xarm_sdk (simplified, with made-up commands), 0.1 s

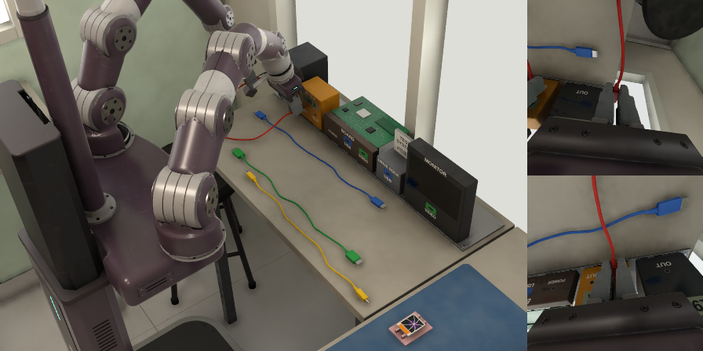R 547 134 854, 28 0 -96, 3 100 0, 11. L 511 283 881, 32 -1 -95, 3 100 0, 11. Base. Camera -346 -1136 2051, 39 63 -68, 81 -58 -7
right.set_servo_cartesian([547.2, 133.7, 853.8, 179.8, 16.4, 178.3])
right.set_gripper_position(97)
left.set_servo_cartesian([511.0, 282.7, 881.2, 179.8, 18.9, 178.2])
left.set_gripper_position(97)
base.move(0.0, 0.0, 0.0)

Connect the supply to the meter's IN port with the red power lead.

right.set_servo_cartesian([558.3, 132.4, 852.9, 179.8, 17.8, 178.4])
right.set_gripper_position(0)
left.set_servo_cartesian([511.1, 282.7, 881.1, 179.8, 18.8, 178.2])
left.set_gripper_position(0)
base.move(0.0, 0.1, 0.0)
